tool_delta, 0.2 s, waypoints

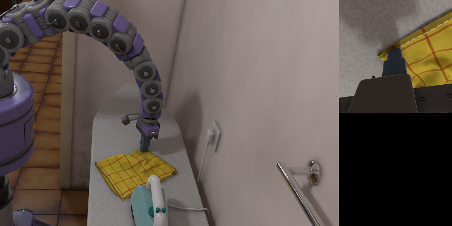R 41 846 1176, 1 100 0, 47 0 -88, 0. Base. Camera 1742, 8 49 87, 99 -16 0

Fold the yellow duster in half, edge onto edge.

R500500502 B500500500
